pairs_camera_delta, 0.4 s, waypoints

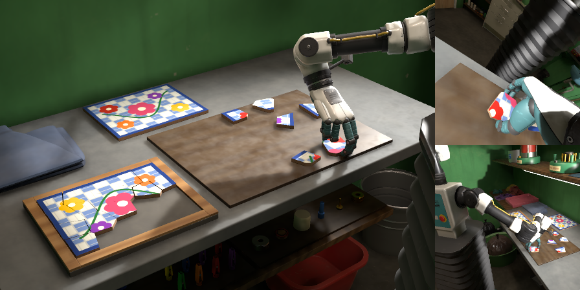R 283 -4 1467, 1 87 49, 50 42 -76, 61, tips 14 9 124, 24 84 126, 6 84 126, -10 40 66, -21 39 59. Base. Camera 1599, -1 -87 -49

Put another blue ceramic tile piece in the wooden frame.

position x=-1 y=-2 z=-1 rotation rx=+0.1 ry=+0.0 rz=+0.0 grip=-15 thumb thumb_x=+1 thumb_y=+11 thumb_z=+0 index index_x=-1 index_y=-3 index_z=+0 middle middle_x=+0 middle_y=-2 middle_z=-1 ring ring_x=+0 ring_y=+0 ring_z=-4 little little_x=+1 little_y=+0 little_z=-3 | base forward=+0 left=+0 turn_left=+0.0
